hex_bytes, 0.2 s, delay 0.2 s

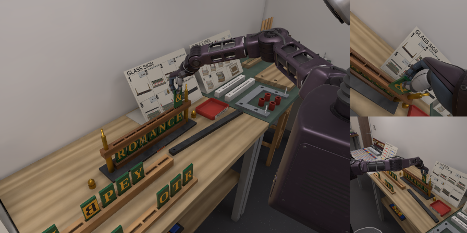R -1 509 908, 0 100 0, -73 0 69, 4, tips 13 32 105, 20 48 105, 6 48 105, -8 33 50, -18 33 44. Base. Camera 729, -1 58 82, 100 1 0

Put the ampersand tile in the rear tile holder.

A286F6888800800800FFF800800800800800800800800800800800800800800800800800800
